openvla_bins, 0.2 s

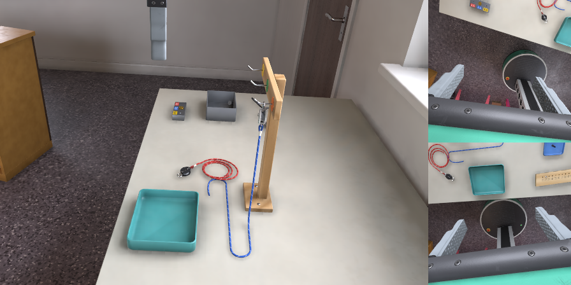R -84 -159 601, -6 86 51, 10 51 -85, 110. L -200 -478 954, -6 86 51, 10 51 -85, 110. Camera 607, 6 -86 -51

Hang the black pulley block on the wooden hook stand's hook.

128 128 128 128 128 128 255 128 128 128 128 128 128 255
